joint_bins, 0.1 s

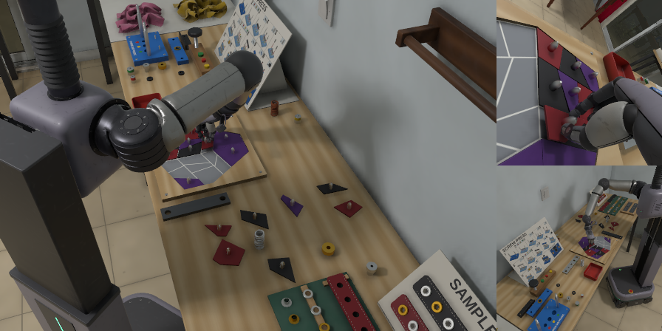R joints 101 16 34 81 0 -32 -103, 478 2 33, 0 0 -100, -12 99 0, 2, tips 12 29 104, 13 50 105, 6 37 59, -8 35 51. Torso joints 825. Base. Camera -439 -725 1002, 62 39 -68, 52 -85 -1

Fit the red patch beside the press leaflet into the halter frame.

126 129 130 126 129 127 127 0 128 128 128 128 128 128 128 128 128 128 128 128 128 128 128 128
